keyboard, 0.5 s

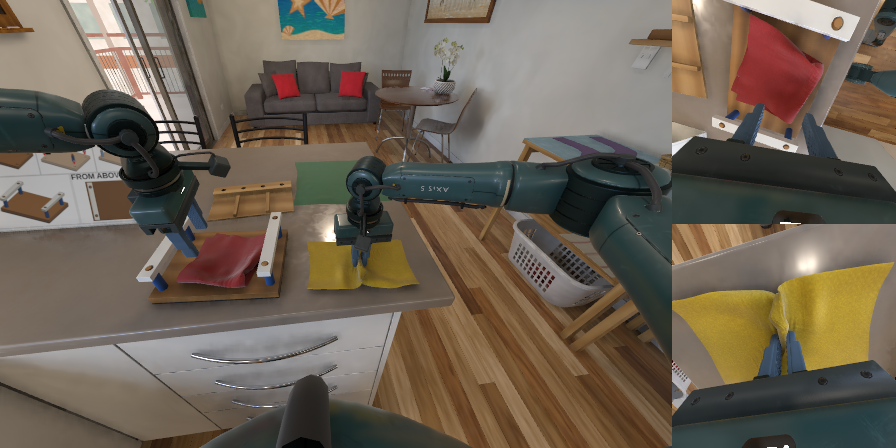R 53 415 374, 0 100 0, -99 0 -12, 9. L -254 298 325, -2 99 15, 12 15 -98, 54. Base. Head -5 40. Camera 1329, 0 64 77, 100 0 0

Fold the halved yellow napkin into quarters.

R> a1 r5 w1 e1 x4
